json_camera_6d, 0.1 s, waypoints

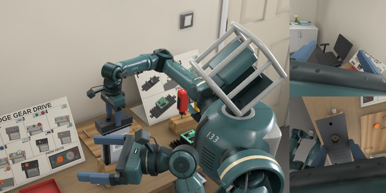R -121 88 1577, -1 85 52, -55 -44 71, 57. L -120 137 907, -97 0 23, 19 -56 80, 110. Base. Camera 1184, 0 -86 -52
{"right": {"position": [-0.121, 0.088, 1.577], "rotation": [-0.833, 0.284, -0.475, -0.553, -0.436, 0.710], "gripper": 0.057}, "left": {"position": [-0.120, 0.137, 0.907], "rotation": [-0.127, -0.827, -0.548, 0.191, -0.563, 0.804], "gripper": 0.110}, "base": [0.000, 0.000, 0.000]}

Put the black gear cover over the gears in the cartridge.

{"right": {"position": [-0.122, 0.097, 1.582], "rotation": [-0.833, 0.284, -0.475, -0.553, -0.436, 0.710], "gripper": 0.042}, "left": {"position": [-0.119, 0.137, 0.907], "rotation": [-0.126, -0.827, -0.549, 0.191, -0.563, 0.804], "gripper": 0.110}, "base": [0.000, 0.000, 0.000]}
